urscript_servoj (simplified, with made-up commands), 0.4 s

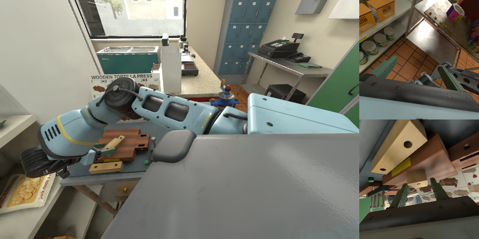R joints 118 12 -122 70 -101 105 -31, 571 -250 901, -3 -77 -64, 100 -3 0, 57. L joints 37 75 -97 132 -56 -30 -78, 188 209 717, 47 -57 -67, -63 -75 20, 110. Torso joints 429. Base. Head -66 40. Camera 136 -78 1348, 31 -70 -64, -92 -40 0
right: servoj([2.0668, 0.2055, -2.1351, 1.2270, -1.7600, 1.8309, -0.5495])
right: rq_move(123)
left: servoj([0.6428, 1.3176, -1.6943, 2.3000, -0.9753, -0.5292, -1.3646])
left: rq_move(0)
set_torso([0.429])
set_base([0.000, 0.000, 0.0000])
set_head([-1.1577, 0.6985])

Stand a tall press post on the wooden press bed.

right: servoj([2.0490, 0.2077, -2.1421, 1.2116, -1.7677, 1.8149, -0.5529])
left: servoj([0.6430, 1.3173, -1.6942, 2.2997, -0.9745, -0.5288, -1.3649])
set_base([0.000, 0.000, -0.0002])
